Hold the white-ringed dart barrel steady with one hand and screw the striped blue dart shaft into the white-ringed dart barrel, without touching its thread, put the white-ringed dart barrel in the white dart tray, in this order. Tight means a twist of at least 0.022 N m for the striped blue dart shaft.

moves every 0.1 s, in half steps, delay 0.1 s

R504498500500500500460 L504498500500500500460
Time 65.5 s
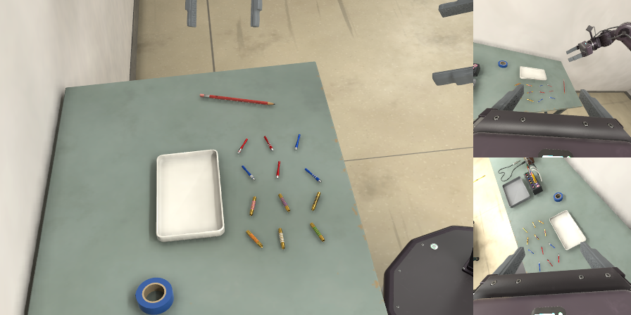C545 R483668503492579439405512528110e550623588 L564647451416541535521466592110e656666383

R508504498500496500460 L500504498498498500460
R516516495502490502460 L494512492496494498460e500492494
R527536487502482504500 L481526481494492496500e510484490
R541556480504476506500 L469540469492488496500e510496496
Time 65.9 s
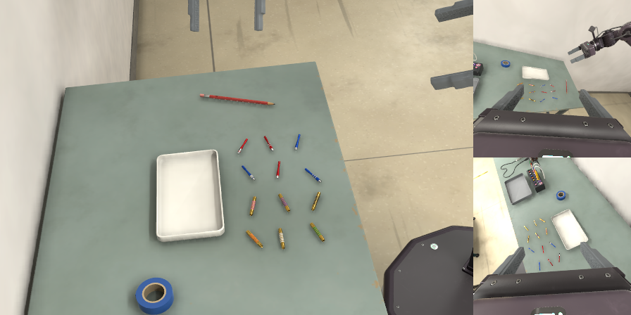C545 R485671502495580440403511523106e549623588 L562649450415543532518468593103e656665383

R551568476504472506460 L460554462492486496460
R555574473504470504460 L454564456492484494460
R555576473504470506460 L450568452492484494460
R553576473504470506466 L448570452490486496463
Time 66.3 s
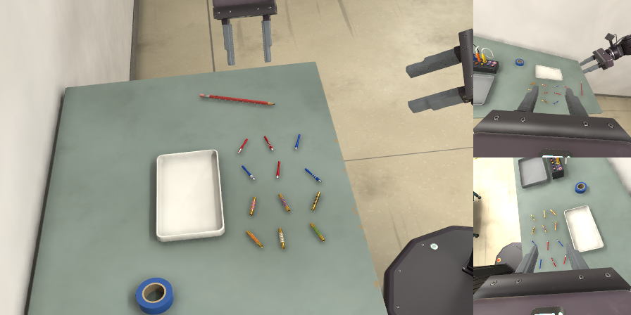C545 R495687496505582442400507501048e548622587 L552662441414548519507473596045e658667384

R553574473504470506500e469506483 L450568452490486496500
R553576473504470506500e463508478 L450568452490484494500
R551576474504472506500e459510472 L448568452490484494500
R551578474506472504500 L448568452492484496500
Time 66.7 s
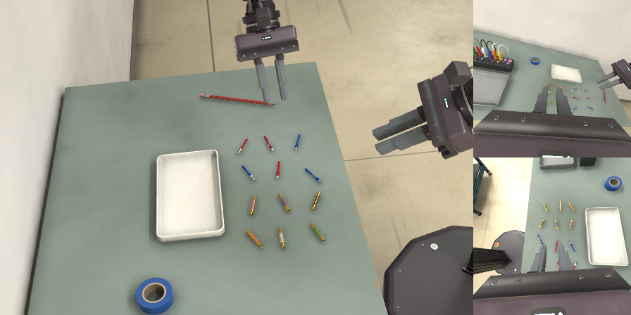C545 R507704490515584447402503478022e542622584 L540678430415553506495481598015e658673387

R549578474504470506500 L450566454492486496500
R547578474504470506500 L452564454490486496500
R541572474504472506500 L456556458490484496500
R535564476504472506500 L464546466490484496500
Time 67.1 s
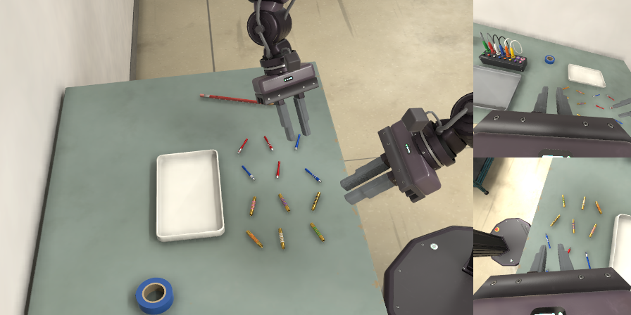C545 R517722484523586455410501457022e531626577 L528693420418556492483488598015e654676390

R527550483504474506500 L475530475492486498500
R518532489504480504500 L487516485494490498500
R510514496502488502500 L496506492496494498500
hold
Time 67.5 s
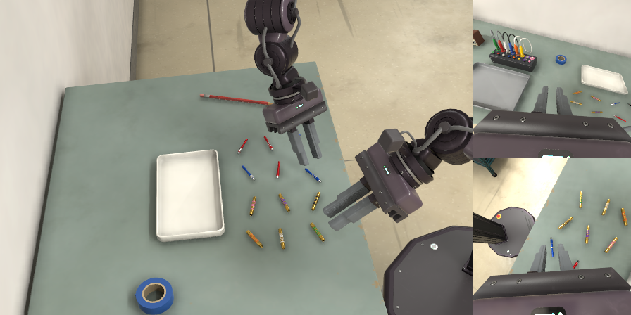C545 R521732480528588462419500442022e523631568 L523700415420558482474494596015e649675391

L502498500
hold
hold
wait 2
R504498500 L504496502
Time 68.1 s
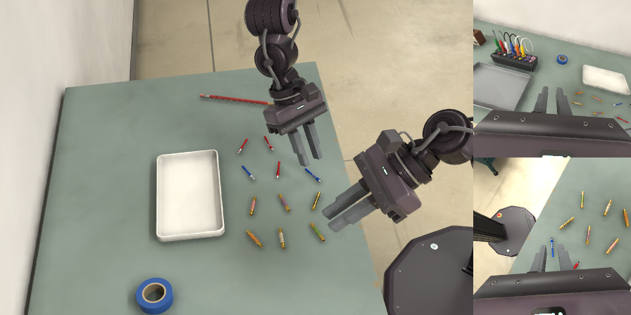C545 R521732480528588462419500441022e523631568 L523700414421558481473495596015e649675391

R504496500
hold
hold
R504500500
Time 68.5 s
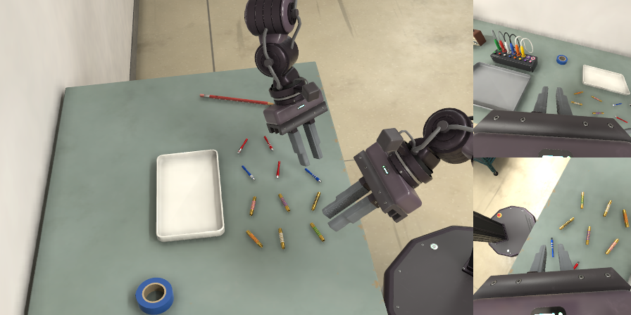C545 R522732480528588462419500441022e523631568 L523700414420558481473495596015e649675391

R506506496
R510512492 L504498500
R511522487
R513528485
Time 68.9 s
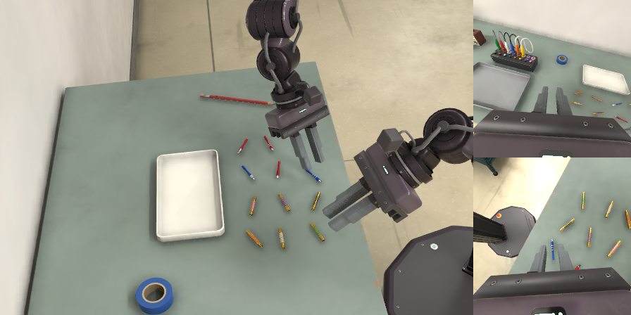C545 R523734479528588462419500441022e522632567 L523700414420558481473495596015e649675391

R511526487
R510522494
R506516498
R504508498
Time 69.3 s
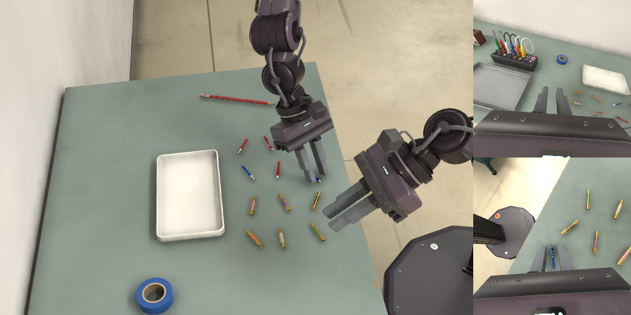C545 R525740476528588462419500441022e519634563 L523700414420558481473495596015e649675391

hold
R502502500500502500500
R502502500500502500478
hold
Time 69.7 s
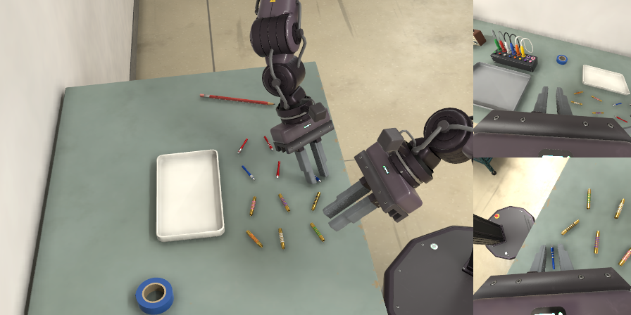C545 R524741476528588462419500442022e519635562 L523700414420558481473495596015e649675391

hold
hold
hold
hold
hold
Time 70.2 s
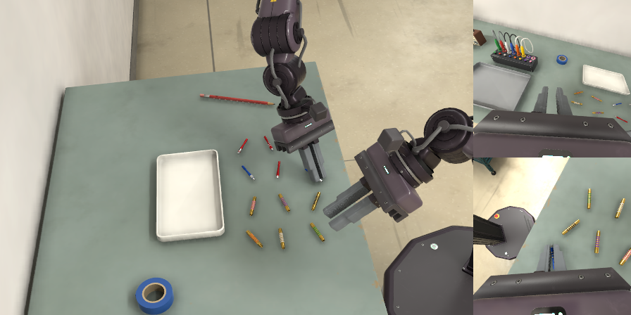C545 R525741477527588462419500442005e519635563 L523700414420557481473495596015e649675391

hold
hold
hold
hold
Le495484488
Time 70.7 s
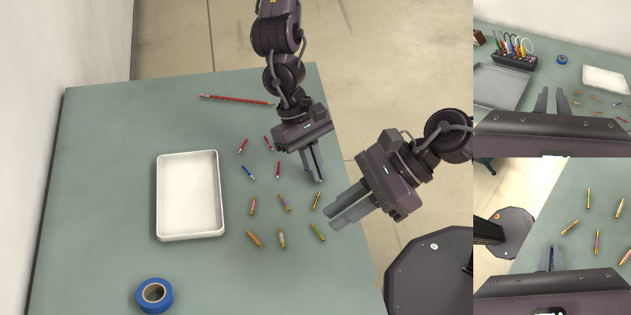C545 R525741476528588462419500442005e519635563 L523700414420558481473495596015e649675391

Le491472480
R502500500 L502498498510494504500e493482488
R502494498 L502500500541472510500
R502484496 L502498502569450517500
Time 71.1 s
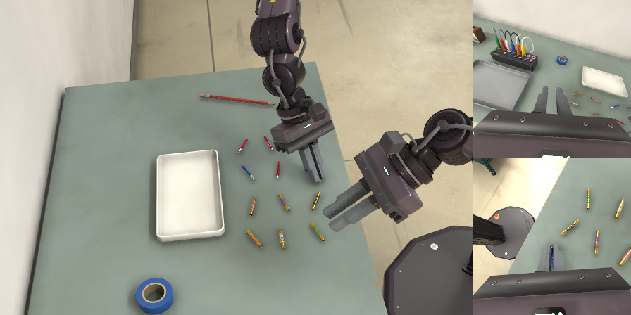C545 R524741476528588462419500442005e519635563 L523700414420557481469487594015e648672389

R500472490 L504498502579444518500
R499466482 L504498502579444518500
R497466474502506498500 L504498500579442518500
R495468470504514496500 L502498500579442518500
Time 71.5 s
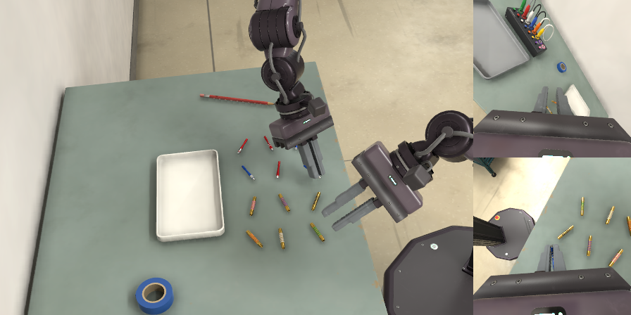C545 R524735473527588462418500442005e519634563 L523700415420557482442435549015e651684399

R492472466508522494500 L502498500579444518500
R490474464510530492500 L502500500579444518500
R492476464510534490500 L504498500577442518500
R492478464510534490500 L504498500577442518500e494532586
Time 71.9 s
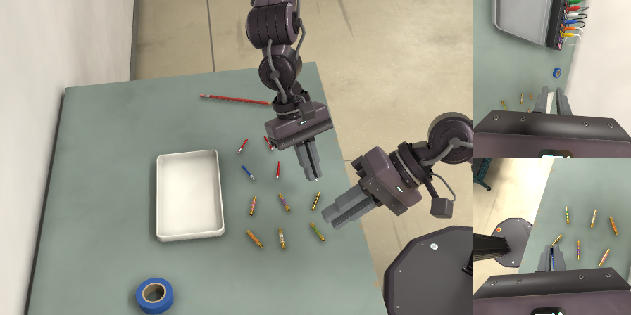C545 R521729466525589462409508459005e517635560 L523700414420557482447419476015e652696415

R492480462510534490500 L502498500579444518500
R492480460510534492500 L502498502579444518500
R492482462510534492500 L504498500577442518500
R492482460510534490500e484502465 L504498500577442518500e483506569
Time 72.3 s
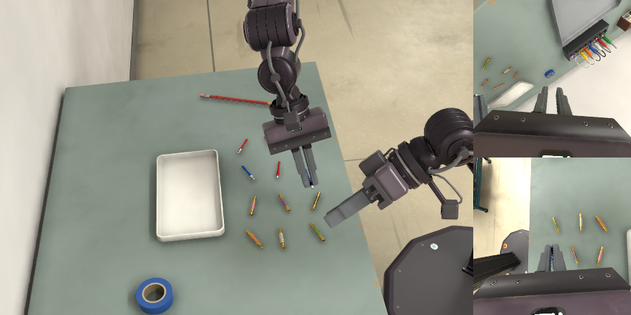C545 R519725457522590462403518485005e514637554 L523700414420557482482448416015e650702435

R492482460510534490500 L502498500577444518500e488500541
R490482460510534492500 L502498500577444518500e494498508
R494484460510534490500 L504498500579444518500e496500498
R494484460510534490500 L504498500579442518500e496500498
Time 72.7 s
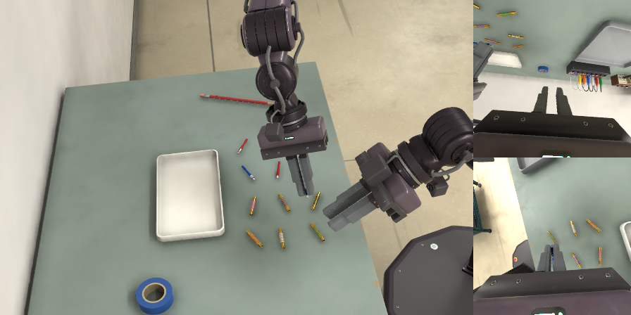C545 R517721448520591464404526513005e511638546 L523700414420557481527506404015e648703445

R494484460510534490500 L502498500579442518500e496498500
R492484462510534490500 L502498502579444518500e496498500
R492484462510534492500 L502498502579444518500e496500500
R494484460510534492500 L502498502579442520500e496500500
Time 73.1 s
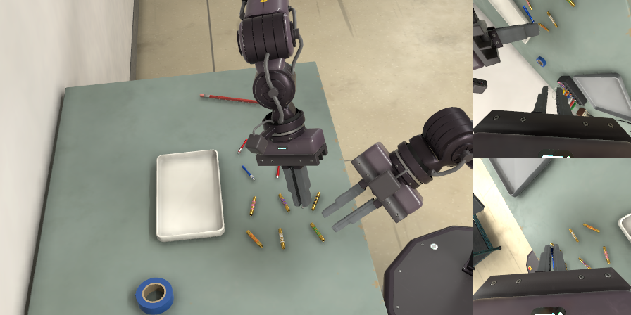C545 R515718440518592466414532540005e508639537 L523700414421558481557561445015e648703445

R496484460510534490500 L502498500579442520500e496498500
R496484460510532490500 L504498500571450517500e496498500
R494484460510532492500 L504498500541474510500
R496484460510534492500
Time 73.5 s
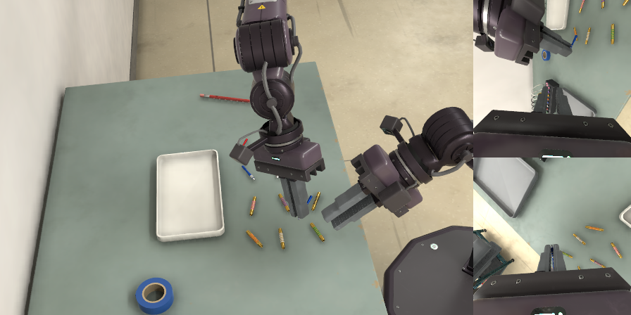C545 R513715430517593468430534563005e507639527 L523700414420557481557582509015e648703445

R498484460510534490500 L504498502500500500500
R498484460510534490500
R498484460510534490500
R500482462510534492500e504488448
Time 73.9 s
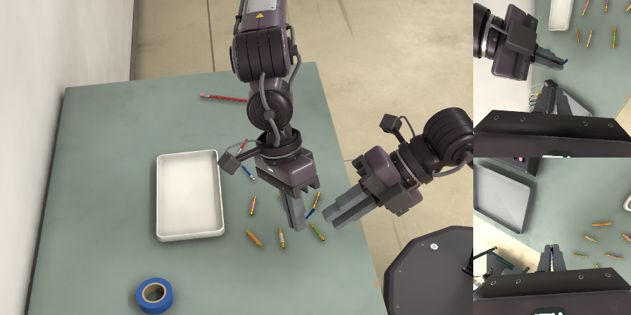C545 R512712421517594471452533581005e507640516 L523700414420557482556582511015e648703446

R504480464510534492500e504472450
R506480468508534490500e504468458
R511482475508534490500e504478464
R513484485510532492500e507482472
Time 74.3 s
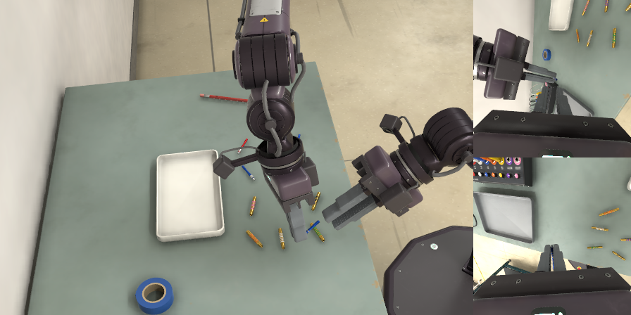C545 R512708414517595473478530593005e507635506 L523700414420557482556582511015e648703446

R512486493508524494500e503486478
R510492500504516494500e500488490
R506496502502508496500e500490494
hold
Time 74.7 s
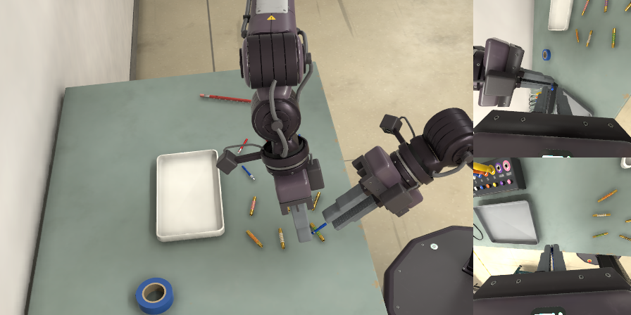C545 R514706412518595475495526596005e508631503 L523700414420557482556582511015e648703446

L502498500
L502498500
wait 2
R504498502
hold
R504500502
hold
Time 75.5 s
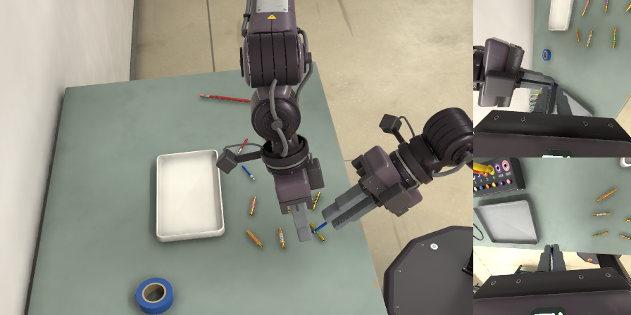C545 R514706412518595475495526596005e508631503 L523700414420557482556582511015e648703446

hold
L500502500
L496504500
L492506498500498500500e493496482
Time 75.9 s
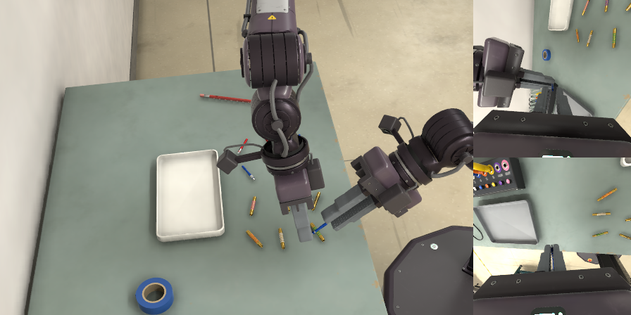C545 R514706412518595475495526596005e508631503 L522700414420557482556582511015e648703446

L490510498e493494474
L494508498e493496480
L496504500e493498486
hold
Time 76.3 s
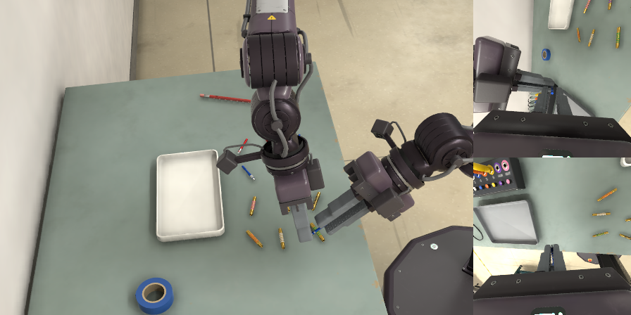C545 R514706412518595475495526596005e508631503 L520702414421558481557582511015e647702442

hold
hold
L504498500500500500494
hold
L502498500500500500494
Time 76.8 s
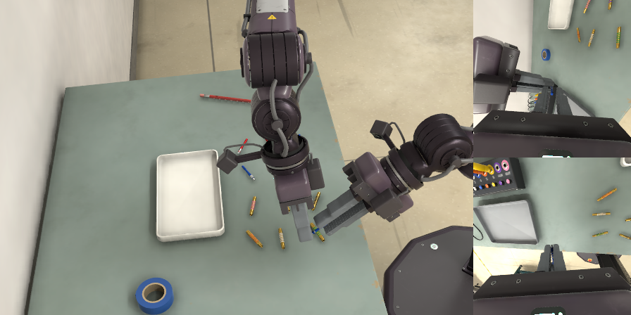C545 R514706412518595475495526596005e508631503 L520702414421558481557582511015e647702441

L502498500500500500497
hold
L504498500500500500497
L504498502500500500497
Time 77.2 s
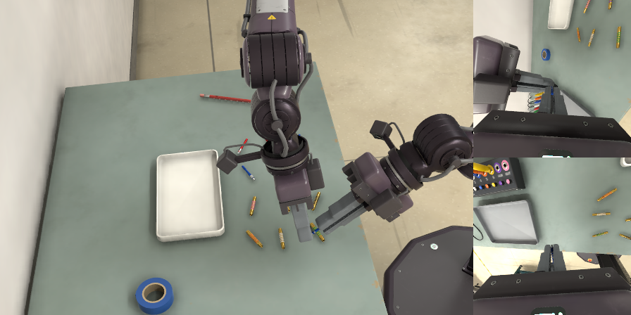C545 R514706412518595475495526596005e508631503 L520702414421558481557582511004e647702441

hold
hold
L502498500500500500504
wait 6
R504498500500500502517
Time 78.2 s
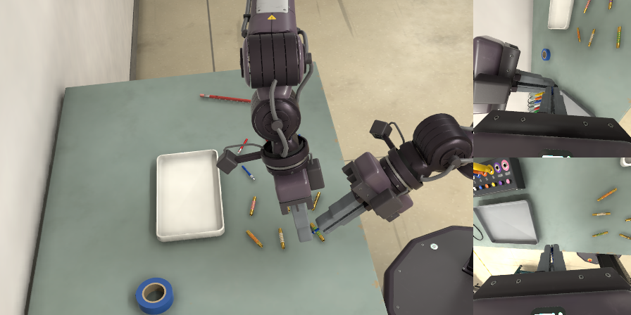C545 R514706412518595475495526596005e508631503 L520702414421558481557582511003e647702441

hold
hold
hold
hold
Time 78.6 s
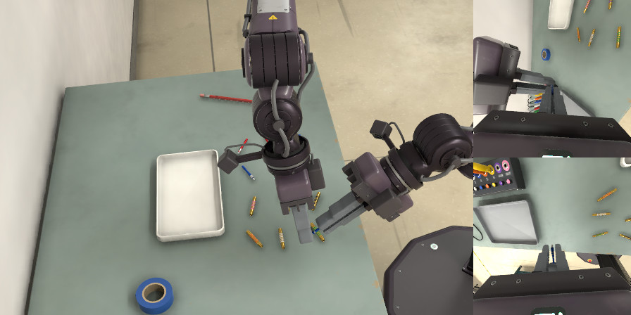C545 R514706412517595475495526596019e508631503 L520702414421558481557581511003e647702441

R502498502
R502494502
R500490504
R498482510500502500500
R497474516e497482512
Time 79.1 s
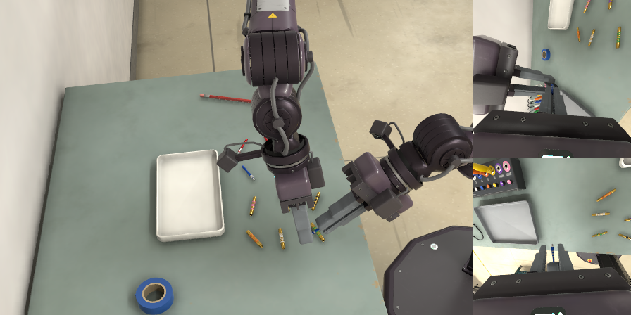C545 R514705413517595475495526596022e508630503 L520702414421558481557581511003e647702441

R495476524500510498500e497476522 L504498502
R494482534502522494500 Le498498498
R492492538504530492500
R492502538502534494500
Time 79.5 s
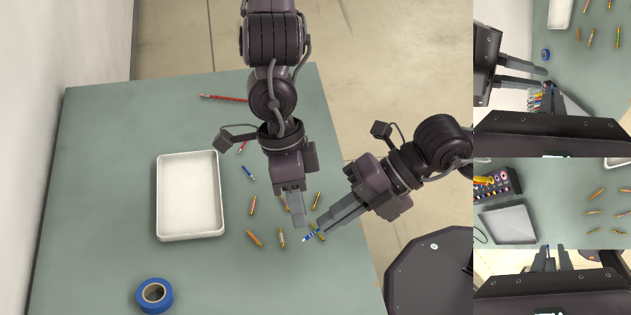C545 R512701418517595474505525597022e507626509 L520702414421558481557581511003e647703441

R494512538504536494500
R494514536504536492500
R494518534502536492500
R496522532502536492500
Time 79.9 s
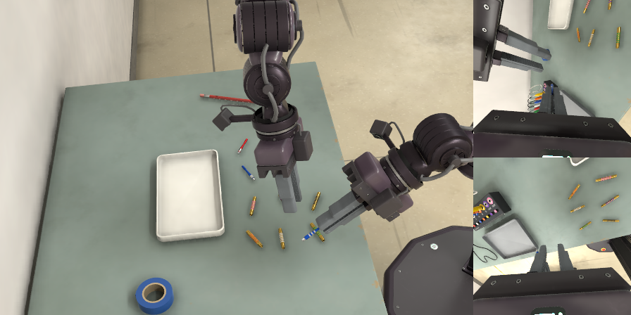C545 R510703426515595472532522592022e506629519 L520702414421558481557581511003e647702441

R496524532504536492500
R497524530504536494500
R497526526502536494500
R495530526502536492500
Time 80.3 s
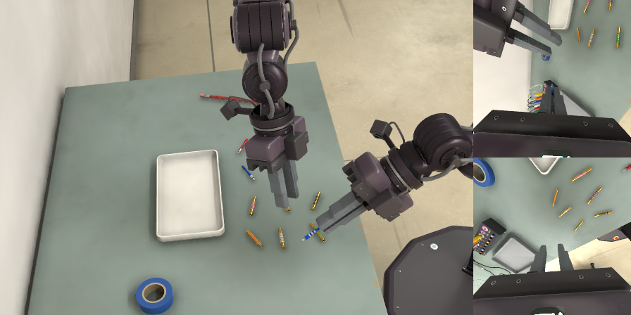C545 R508708433512595470558518580022e506632527 L520702414421558481557581511003e647702441

R495530526504536492500
R497532524504536492500
R499534520502536494500
R499536518502536494500
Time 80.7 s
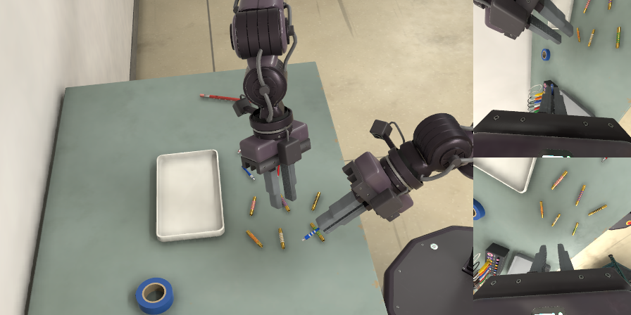C545 R506716439510595469579512560022e507635533 L520702414421558481557581511003e647702441

R499536514504536492500
R498538510504536492500
R500536504502536494500
R502532502502536494500
